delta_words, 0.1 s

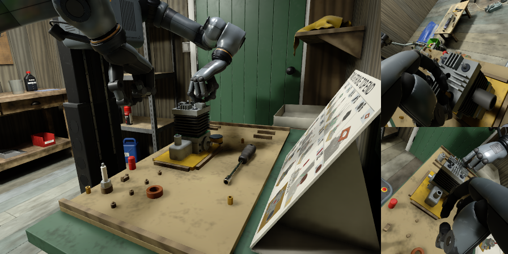R -131 85 511, 0 100 0, 49 0 87, 0, tips 17 34 107, 25 58 109, 6 44 75, -13 40 67. L 38 124 745, 1 100 0, 87 -1 50, 0, tips 17 -37 107, 25 -58 108, 6 -45 64, -14 -43 56. Base. Camera 301, -1 26 96, 100 5 0

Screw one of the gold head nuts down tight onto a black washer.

R right 0 tipaway 0t500500500i500500499m500501500r500500499 L left 3 up 1 near 1 cw 31t501496499i500505497m500500500r500501501 B500500500
